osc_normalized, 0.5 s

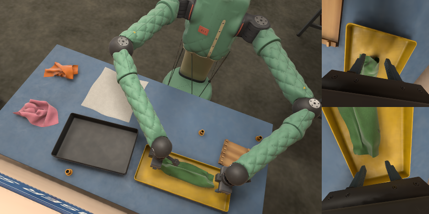R 979 -27 63, 9 1 -100, 99 7 9, 55. L 969 298 58, 9 1 -100, 99 7 9, 55. Base. Camera 1199 -26 1089, -45 -8 -89, -35 93 9

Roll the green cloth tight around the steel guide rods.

[-0.043, -0.122, 0.202, 0.000, 0.000, 0.000, 0.00, -0.017, 0.068, 0.185, 0.000, 0.000, 0.000, 0.00, 0.000, 0.000, 0.000]
